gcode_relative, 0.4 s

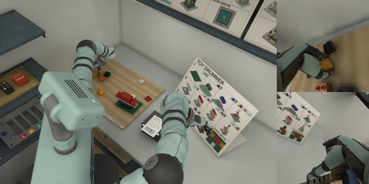R 461 86 326, 0 0 -100, 100 0 0, 81, tips 13 -10 103, 18 89 104, 3 90 105. L 49 767 24, 0 0 -100, 100 -9 0, 30, tips 13 -17 104, 18 -60 105, 3 -60 105. Base. Camera 194 -455 1140, 7 68 -73, 100 -9 1

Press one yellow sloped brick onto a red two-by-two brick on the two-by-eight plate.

T2 G91 G1 X0.7 Y-0.8 Z2.2 A0.0 B0.0 C0.0 S11.9
T2 M100 (thumb) 2.0 -20.2 -5.8
T2 M100 (index) -1.0 10.5 -2.9
T2 M100 (middle) -0.1 4.2 -1.6
